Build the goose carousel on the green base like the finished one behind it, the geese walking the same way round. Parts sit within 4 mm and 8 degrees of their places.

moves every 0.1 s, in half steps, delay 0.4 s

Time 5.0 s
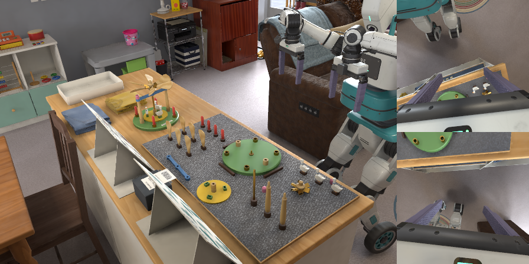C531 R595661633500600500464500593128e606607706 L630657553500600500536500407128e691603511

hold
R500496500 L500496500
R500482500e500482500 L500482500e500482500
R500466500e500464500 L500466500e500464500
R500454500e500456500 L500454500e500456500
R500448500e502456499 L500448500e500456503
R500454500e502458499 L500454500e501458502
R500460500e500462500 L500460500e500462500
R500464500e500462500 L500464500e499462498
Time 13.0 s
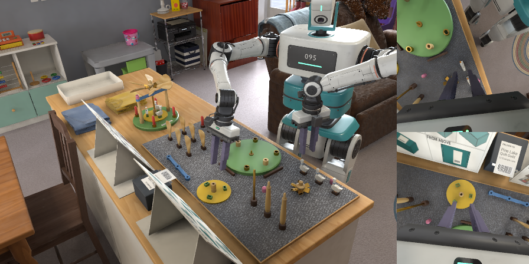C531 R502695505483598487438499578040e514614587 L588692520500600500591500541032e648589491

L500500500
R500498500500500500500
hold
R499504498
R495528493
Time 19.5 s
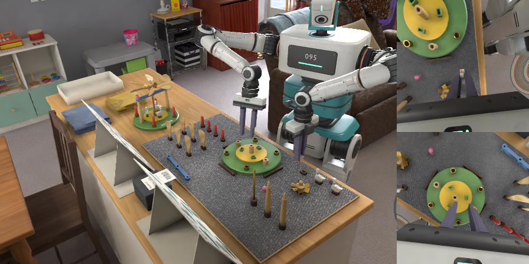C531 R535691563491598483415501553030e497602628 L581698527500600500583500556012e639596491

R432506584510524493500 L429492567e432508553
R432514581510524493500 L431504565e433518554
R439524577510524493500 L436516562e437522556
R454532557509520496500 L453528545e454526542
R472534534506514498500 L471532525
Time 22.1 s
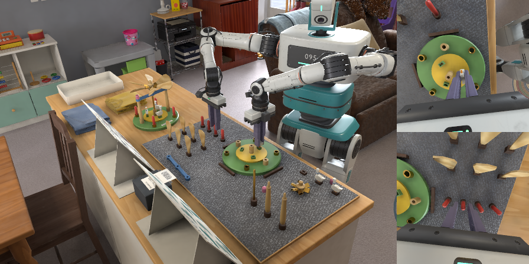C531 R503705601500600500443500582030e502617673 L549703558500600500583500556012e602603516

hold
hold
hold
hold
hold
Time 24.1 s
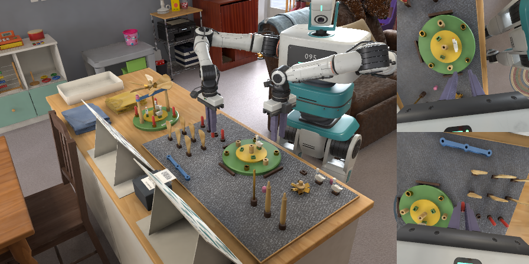C531 R500690569500600500444500583013e495608643 L567685539499600500583500556032e626591499

R515520490 L570526426e586520476
L566532430e581522483
L548534447
L530534469
L512522486
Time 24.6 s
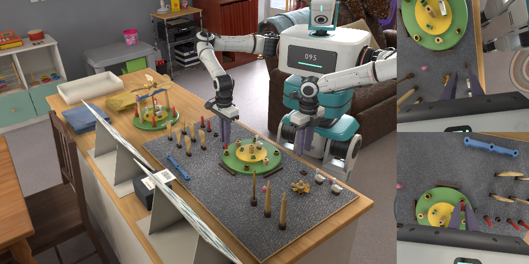C531 R514696554500600500444500583013e497609625 L589689516500600500583500556032e656594488

hold
hold
L500500500
hold
R498504501
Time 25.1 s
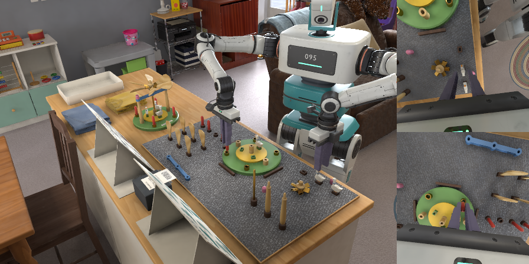C531 R514696554500600500444500583013e496609625 L599697506500600500583500556032e664599486

R496508501 L500506500
R497514500 L500542500e491530491
R499520498 L500578500e485556486
R499522498 L500570500
R500520500 L500540500
R501512502 L500514500
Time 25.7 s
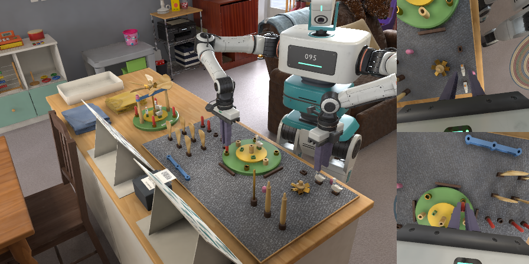C531 R514697554500600500444500583013e496610625 L599697506500600500583500556032e664599486

hold
L500500500
R500500500500500500514 L500500500500500500468
hold
hold
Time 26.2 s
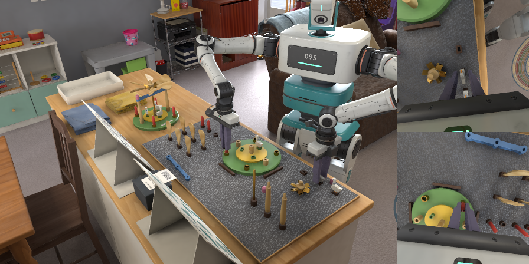C531 R513702554500600500444500583013e496612624 L599711506500600500583500556032e661608484

hold
hold
hold
R500498500 L500496500
R500486500 L500476500
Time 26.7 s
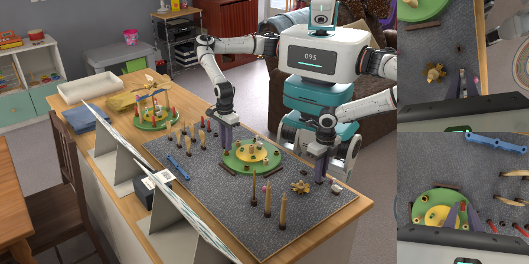C531 R513702554500600500444500583027e496612624 L599711506500600500583500556012e661608484

R500470500 L498456501500502500500
R500454500 L489454508500516500500
R501444504502500499503 L479464515500530500500
R499440523 L471474518500536500500
R499442547 L466480521500538500500
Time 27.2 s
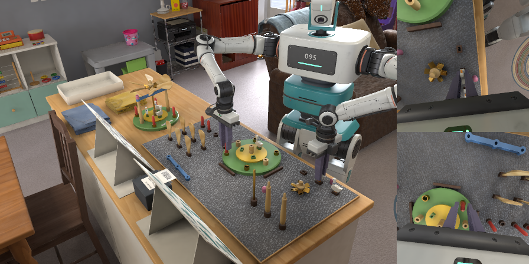C531 R513700554500600500444500583027e496611624 L599708506500600500583500556012e662607484

R497460568 L464484522500538500500
R497486583500500500500e500496583 L464488522500536500500
R496508586 L462488522500536500500
R495524584 L463488524500536500500
R495538579 L463490524500536500500e459492511
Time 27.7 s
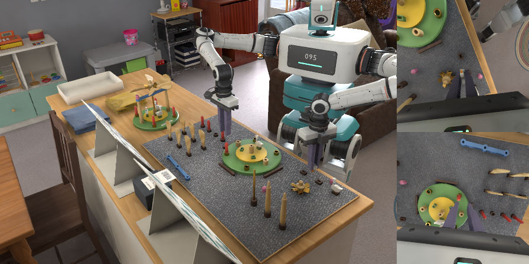C531 R513685561500600500444500583030e496605632 L592699510500600500596500528012e657603485

R497546573 L463492524500538500500
R499544552 L463490524500538500500
R500536527 L463492524500536500500
R498520511 L463494524501536502500
L462494522501536502500
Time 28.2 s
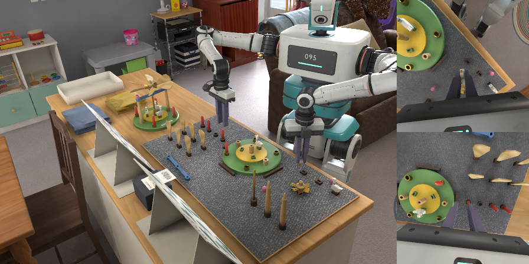C531 R512690584500600499444500583030e497609655 L581696516500600500600499493012e646602487

R500500500 L462494522500536500500
L463494524500536500500
L463496524500536500500
L463496524500538500500
L463496524498538501500
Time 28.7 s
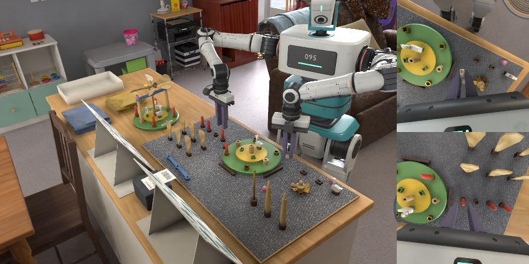C531 R511696590500600500444500583030e498614663 L571694523500600500591500458012e635602490

L461498525500536503500
L461500525501536502500
L462500522500536500500e464502525
L462502522500536500500
L461502525500538500500
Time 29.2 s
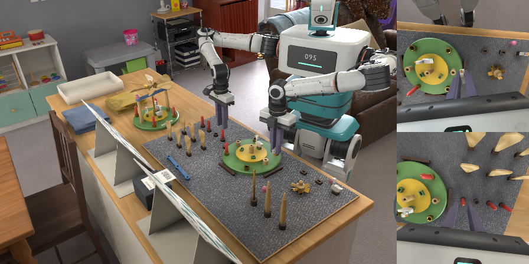C531 R511696590500600500444500583030e498614662 L560693529500600500570500429012e625604495

L463506524500538500500
L463510524498536501500
L464516522498536501500
L467520519501536502500
L478522513501528502500
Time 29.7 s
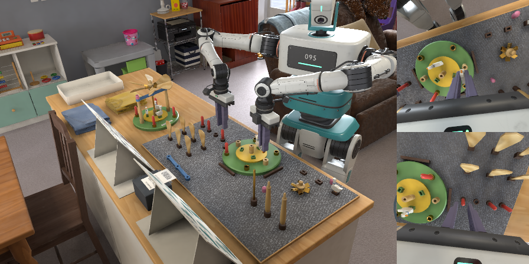C531 R511696590500600500444500583030e498614662 L548693537501600500537500407012e612608503

L490518507498520501500
L497510502500510500500
L498504501500504500500
hold
hold
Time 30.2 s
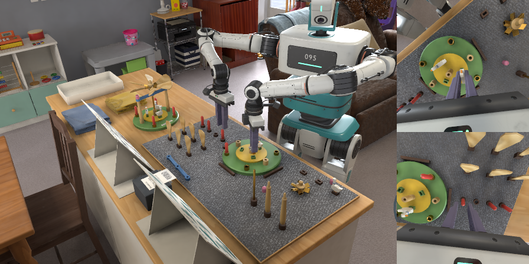C531 R511696590500600500444500583030e498614662 L541698541500600500510500401012e606612508

L500502500
L501506502500502500500
L501510502
L500512500
L500512500
L500512500
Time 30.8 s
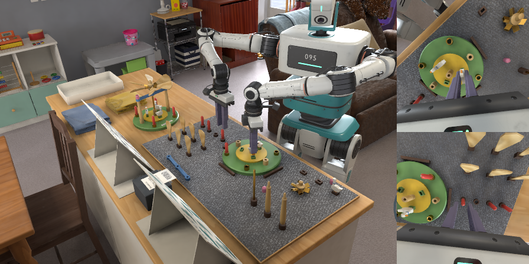C531 R511696590500600500444500583030e498614662 L541699541500600500507500400012e606613509

hold
L500502500
hold
hold
R499528498
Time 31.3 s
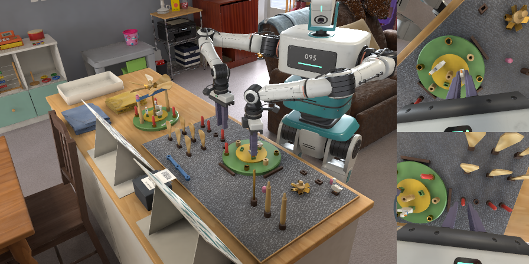C531 R511696590500600500444500583030e498614662 L541702541500600500506500400012e605615509

R497554500e495508486 L500500500
R498552501 L500506500
R500534500 L500510500
R502516499
R500504500 L500502500
hold
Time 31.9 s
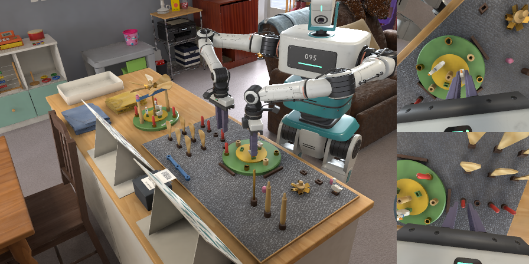C531 R511702590500600500444500583030e498615661 L541702541500600500506500400012e605615509

R500500500500500500471 L500500500500500500513
hold
hold
hold
hold
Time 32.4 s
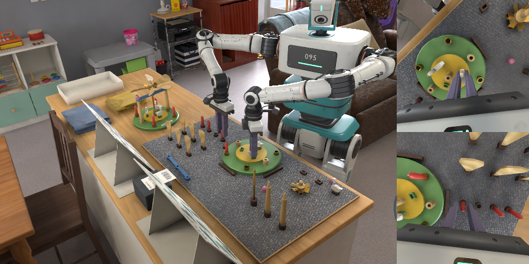C531 R511707590500600500444500583030e497616660 L541704541500600500506500400012e605616509

hold
L500498500
L500480500
R500496500 L500460500
R500476500 L500442500
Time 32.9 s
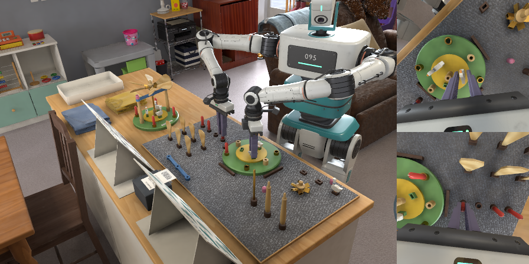C531 R511707590500600500444500583013e497616660 L541704541500600500506500400025e605616509

R504454499 L503434498502498499507
R528446491 L515442490500484500500
R551448482 L527460479500470500500
R569458476 L537474472500464500500
R578470472e490472444 L543484467502462499500
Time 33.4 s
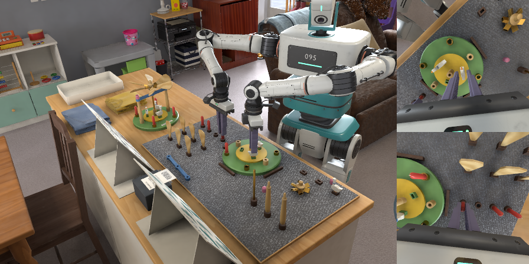C531 R511705590500600500444500583013e498615660 L541696541500600500506500400025e606612509

R581480473e492470432 L545488466502462499500
R583490472e495476423 L544490465500462500500
R583502472e499486418 L545492466499462498500e543480475
R577514473e500494417 L545494466499464498500e543480477
R557524480e500504437 L545496466500464500500
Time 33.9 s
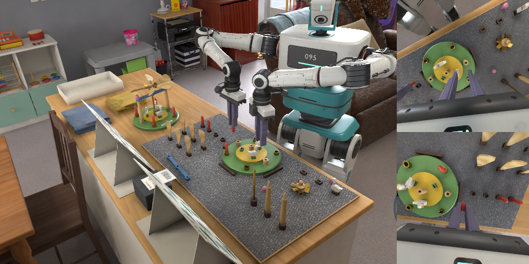C531 R526692585499600500444500583013e496609652 L549685536500600500532500405032e615604502

R534528489e500512461 L544496465502462499500
R514520495e499512484 L545498466502462499500
R502506499499500498500e500502500 L545498466500464500500
L545498466500464500500
L545500466499462498500
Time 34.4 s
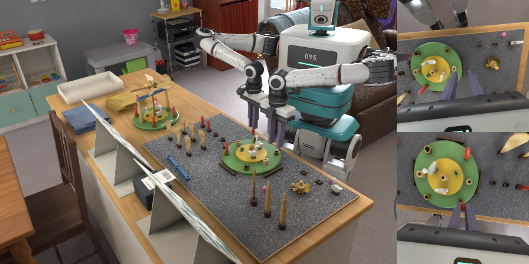C531 R546694578499600500444499583013e496606630 L561683526500600500564500423032e628600495

L544502465499462498500
L544502465500464500500
L545504466502464499500
L545506466500464497500e550494492
L545508466499464498500
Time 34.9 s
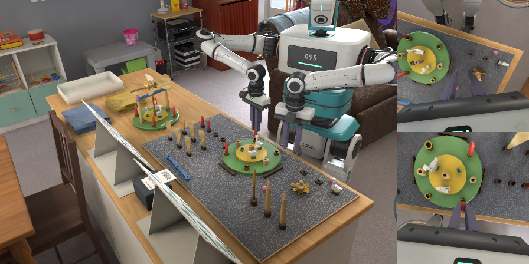C531 R548696578501600500444501583013e496607628 L575683516500600500589500454032e645598488

L545508466500462500500
L545510466500462500500
L545512466500464500500
L542514466499464498500
L542516466499462498500
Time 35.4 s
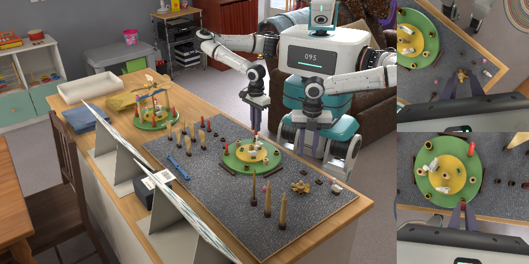C531 R548696578501600500444501583013e496607628 L588684506500600500599500488032e659598486

L543518467500462500500
L541522469500464500500e541508503
L538528471500464500500
L533530474499464498500
L525530483499472498500
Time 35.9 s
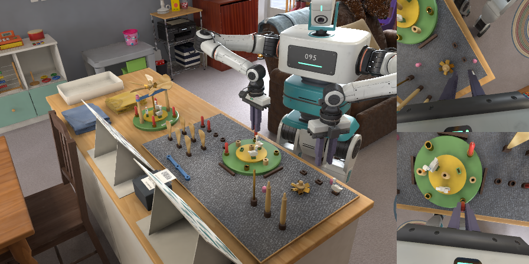C531 R548696578500600500444500583013e496607628 L599687498500600500598500521032e670601486

L514524488500480500500
L507512495500490500500
L502504499
hold
L500500500500500500500
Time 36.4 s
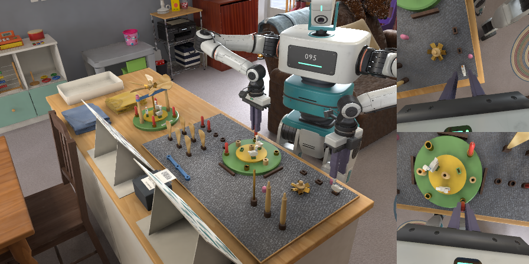C531 R548696578500600500444500583013e496607628 L609696491500600500584500553032e680605486

R500502500 L500504500
R498506497 L498522501
R497510495 L498540501
R498516497 L501548502
R500520500 L501550502
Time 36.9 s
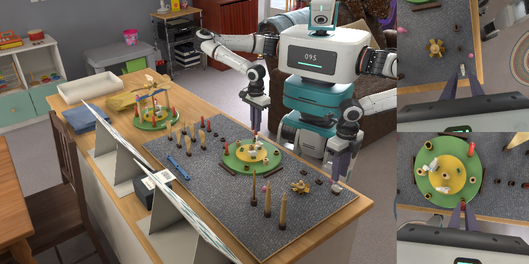C531 R548696578500600500444500583013e496607628 L609697490500600500583500556032e680605486

R500520500 L500542500e497528495
R500520500 L499530498e502526496
R500512500 L500516500
R500504500 L500504500
hold
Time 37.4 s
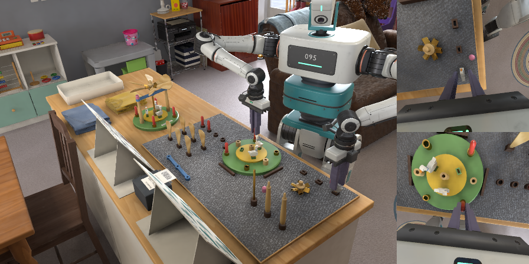C531 R547700577500600500444500583013e496609627 L609708490500600500583500556032e678609485

R500504500500500500514 L500500500500500500468
hold
hold
hold
hold
hold
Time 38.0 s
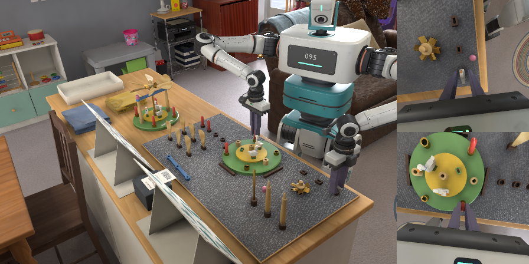C531 R547702577500600500444500583013e496610626 L609711490500600500583500556032e677613484

R500496500 L500496500
R500484500 L500476500
R500468500 L497454502500496500500
R500454500 L483444514500482500500
R500450500 L470448526500472500500
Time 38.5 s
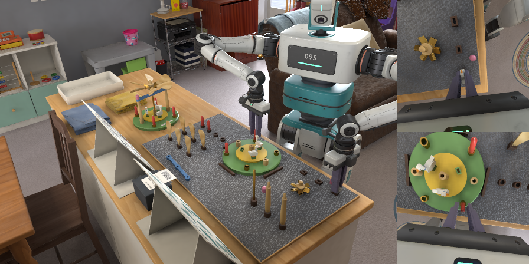C531 R547702577500600500444500583027e496611626 L609711490500600500583500556012e677613484

R500468500 L478470520500480500500e482500498
L490492507e500526497
L500502500e510538498
R500500500 Le513540498
Le509540499
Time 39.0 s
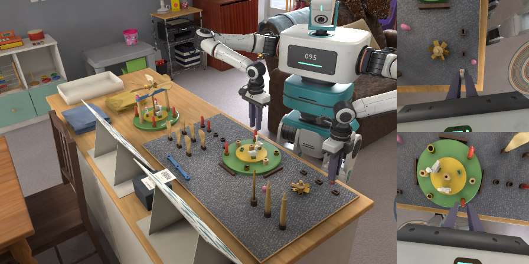C531 R547692577500600499444501583027e496606629 L605699494500600499574500567012e676609485

R498500501500500500503 L500500500e502538499
R484482511 L484488511500488500500e485522496
R459456529 L463472531500472500500
R439454545 L451462544499464498500
R427470553e508506612 L447462547500462500500
